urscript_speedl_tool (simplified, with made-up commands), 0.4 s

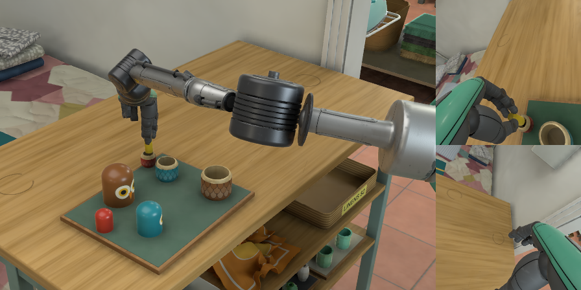R 314 398 1335, 0 100 0, -44 0 90, 96, tips 15 -12 123, 21 106 124, 4 106 125, -13 107 122, -28 104 102. L -128 668 1145, 1 100 1, 2 1 -100, 6, tips 15 -36 124, 24 -57 125, 6 -59 125, -10 -42 56, -22 -42 51. Camera 753, 1 52 86, 100 -3 0

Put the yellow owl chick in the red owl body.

right: speedl(in_tool([0.000, 0.000, 0.000, 0.00, 0.00, 0.00]), a=5)
right: rq_move(0)
right: set_thumb([0.000, 0.000, 0.000])
right: set_index([0.000, 0.000, 0.000])
right: set_middle([0.000, 0.000, 0.000])
right: set_ring([0.000, 0.000, 0.000])
right: set_little([0.000, 0.000, 0.000])
left: speedl(in_tool([-0.003, 0.004, 0.052, 0.05, -0.05, -0.02]), a=5)
left: rq_move(255)
left: set_thumb([-0.001, 0.009, 0.005])
left: set_index([0.001, -0.004, 0.000])
left: set_middle([-0.001, -0.003, 0.000])
left: set_ring([0.001, -0.004, -0.001])
left: set_little([0.000, 0.000, 0.000])
